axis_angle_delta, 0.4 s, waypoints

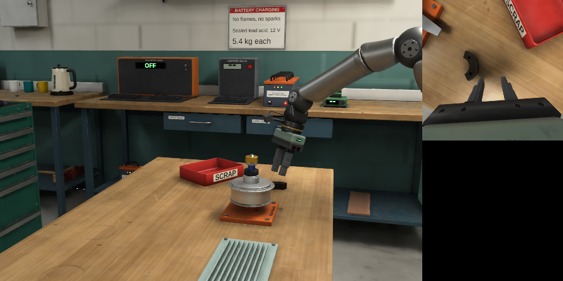R 564 -207 42, 24 17 -96, 58 -81 0, 37. Camera 418 1104 406, 26 -94 -21, -96 -27 0

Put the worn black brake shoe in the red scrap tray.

position: 0.6 4.9 1.0; rotation: 0.00 -0.07 -1.00 1.0
